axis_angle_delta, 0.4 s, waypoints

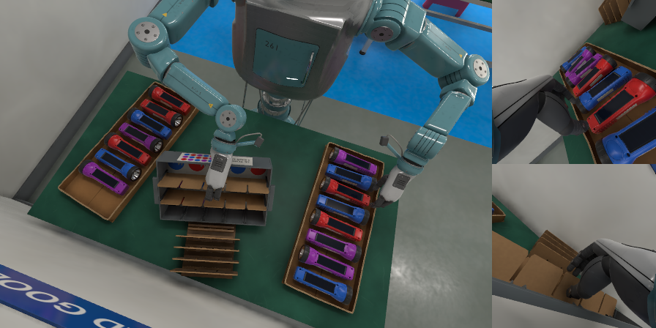R 608 -47 946, 25 -2 -97, 97 1 25, 26, tips 1 20 124, 21 62 126, 4 61 125. L 436 421 887, 0 0 -100, -100 4 0, 28, tips 15 -17 124, 15 -76 125, 6 -43 75. Base. Camera 776 65 1642, -37 -8 -93, -33 94 5

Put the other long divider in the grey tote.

right position: 0.9 0.3 -1.9; rotation: 0.61 -0.80 -0.01 2.0; gripper: 0.6; thumb: 3.5 3.6 -1.0; middle: 0.0 0.0 0.0
left position: 0.4 0.1 -0.2; rotation: -0.22 0.97 -0.01 0.3; thumb: 0.0 0.0 0.0; index: 0.0 0.0 0.0; middle: 0.0 0.0 0.0
base: 0.0 0.0 0.0
